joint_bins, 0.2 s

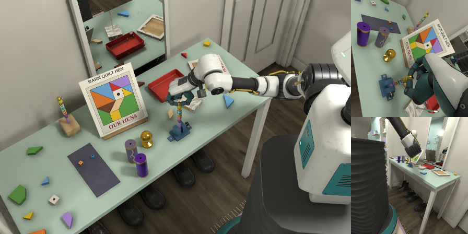R joints -1 40 126 30 -82 25, 431 -330 979, 0 0 -100, 100 -4 0, 1, tips 16 35 106, 19 57 108, 6 45 63, -10 43 56, -22 42 51. Torso joints 406. Base. Camera 353 547 2019, 7 -62 -78, -100 -8 -2

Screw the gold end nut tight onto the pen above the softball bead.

128 127 128 126 128 130 0 128 128 128 128 128 128 128 128 128 128 128 128 128 128 128 128 128 128 128
